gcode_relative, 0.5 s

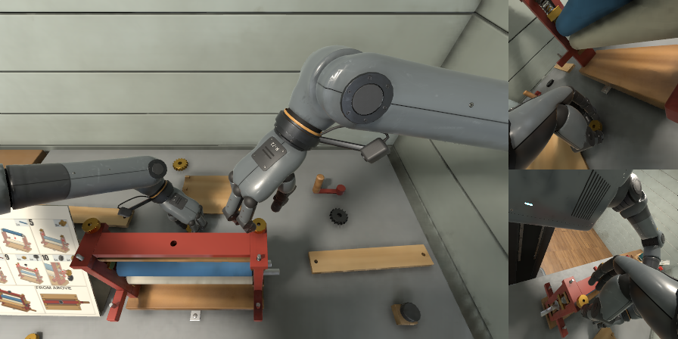R 324 -14 331, 0 0 -100, -52 85 0, 37, tips 17 20 124, 26 74 125, 6 74 124, -13 40 67. L 450 188 19, 1 0 -100, 34 94 0, 18, tips 17 -28 123, 25 -61 125, 6 -63 124, -13 -40 66. Base. Head 0 50. Camera 127 0 680, 64 0 -77, 0 -100 0

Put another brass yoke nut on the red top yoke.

T2 G91 G1 X-0.6 Y-0.7 Z7.3 A0.0 B0.0 C0.0 S1.3
T2 M100 (thumb) 1.0 -7.0 -2.6
T2 M100 (index) -0.7 4.1 -0.8
T2 M100 (middle) 0.0 2.7 -1.1
T2 M100 (ring) -0.1 -0.1 -3.6
